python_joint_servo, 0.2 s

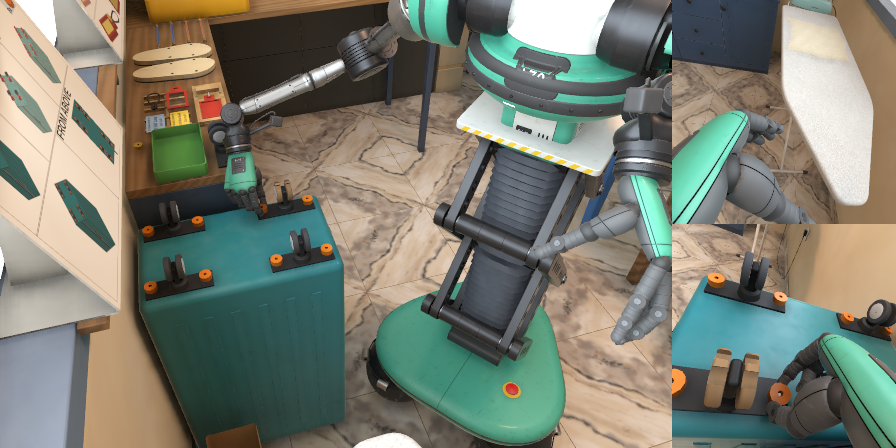R joints -16 42 26 72 88 -76 -72, 289 -501 731, -14 20 -97, 83 56 0, 9, tips 16 29 124, 15 63 125, 7 43 72, -10 41 64, -21 39 58. L joints 70 65 -57 135 -136 97 -34, 482 211 1110, 59 -40 -70, -36 -91 21, 96, tips 15 12 123, 21 -106 124, 4 -106 125, -13 -107 122, -28 -104 102. Torso joints 298. Base. Camera 944 231 1568, -58 -45 -68, -60 80 -2
right.servo_j([-0.278, 0.732, 0.457, 1.261, 1.533, -1.319, -1.249])
right.gripper.move(0.009)
right.move_thumb(0.016, 0.029, 0.124)
right.move_index(0.015, 0.063, 0.125)
right.move_middle(0.007, 0.043, 0.072)
right.move_ring(-0.010, 0.041, 0.064)
right.move_little(-0.021, 0.039, 0.058)
left.servo_j([1.226, 1.143, -0.999, 2.361, -2.375, 1.686, -0.600])
left.gripper.move(0.096)
left.move_thumb(0.015, 0.012, 0.123)
left.move_index(0.021, -0.106, 0.124)
left.move_middle(0.004, -0.106, 0.125)
left.move_ring(-0.013, -0.107, 0.122)
left.move_little(-0.028, -0.104, 0.102)
torso.move(0.298)
base.move(0.000, 0.000, 0.000)

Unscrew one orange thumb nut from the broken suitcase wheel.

right.servo_j([0.015, 0.853, 0.161, 1.021, 1.511, -1.594, -1.676])
right.gripper.move(0.000)
right.move_thumb(0.016, 0.043, 0.120)
right.move_index(0.017, 0.049, 0.120)
right.move_middle(0.007, 0.043, 0.069)
right.move_ring(-0.010, 0.041, 0.061)
right.move_little(-0.020, 0.040, 0.055)
left.servo_j([1.225, 1.145, -0.999, 2.361, -2.374, 1.684, -0.601])
